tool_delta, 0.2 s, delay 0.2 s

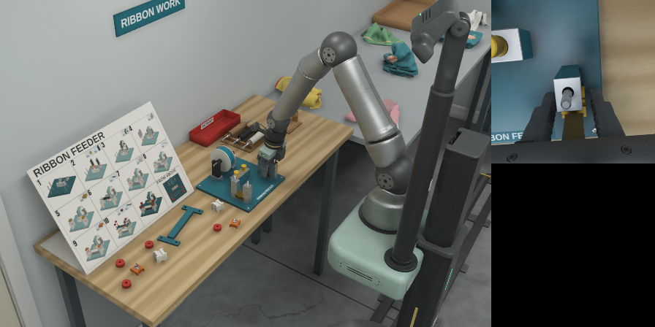R 91 1138 1554, -12 99 9, 58 0 82, 36. Base. Camera 1174, 1 58 81, 100 -1 0

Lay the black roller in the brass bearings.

R509499444
